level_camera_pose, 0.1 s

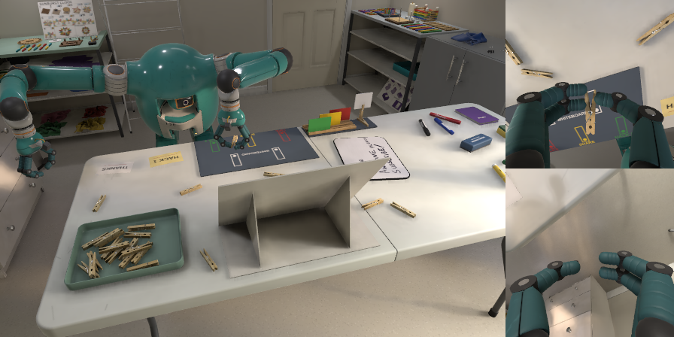R -733 637 935, 0 100 0, -29 0 -96, 24, tips 0 -21 129, 12 20 130, -12 20 130. L -84 592 989, 1 100 -1, -99 1 14, 9, tips 0 15 129, 12 -12 130, -12 -11 131. Base. Camera 1451, -2 57 82, 100 3 0
R317659484500600500471500404024t500500500i500500500m500500500 L479648497501600499401501514009t500500500i500500500m500500500 B500500500

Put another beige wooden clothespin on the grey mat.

Rt500500501 L479648497501600499401501514000t500496499i500506497m500505498 B504484562
